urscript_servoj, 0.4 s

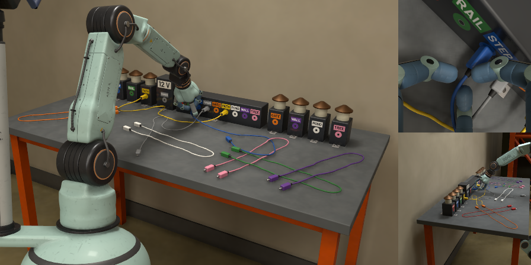R joints 30 9 103 23 22 58, 545 -274 39, 52 -23 -82, -27 -96 10, 18, tips 0 -17 132, 14 8 132, -15 9 132. Torso joints 17. Base. Camera -1051 -278 582, 93 -1 -37, -1 -100 2
servoj([0.5219, 0.1644, 1.7979, 0.4061, 0.3845, 1.0101])
rq_move(223)
set_thumb([0.000, -0.017, 0.132])
set_index([0.014, 0.008, 0.132])
set_middle([-0.015, 0.009, 0.132])
set_torso([0.017])
set_base([0.000, 0.000, 0.0000])

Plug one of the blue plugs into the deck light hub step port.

servoj([0.5404, 0.1109, 1.8338, 0.4105, 0.3962, 1.0121])
rq_move(221)
set_index([0.016, 0.010, 0.134])
set_middle([-0.014, 0.008, 0.132])
